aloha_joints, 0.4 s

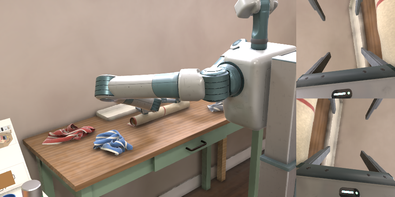R joints 87 31 -121 112 -20 -67 30, 747 -73 973, 94 30 -15, 16 0 99, 127. L joints 86 34 -119 113 -21 -64 29, 748 88 972, 94 -31 -16, -16 0 -99, 128. Torso joints 708. Base. Camera -718 1181 1622, 73 -59 -34, -64 -77 -4
[1.495, 0.599, -2.083, 1.966, -0.361, -1.115, 0.506, 1.00, 1.512, 0.549, -2.112, 1.960, -0.345, -1.166, 0.530, 0.99, 0.708, 0.000, 0.000, 0.000]

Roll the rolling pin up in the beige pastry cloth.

[1.490, 0.596, -2.079, 1.941, -0.372, -1.099, 0.513, 1.00, 1.508, 0.547, -2.107, 1.936, -0.351, -1.147, 0.535, 1.00, 0.707, 0.000, 0.000, 0.000]
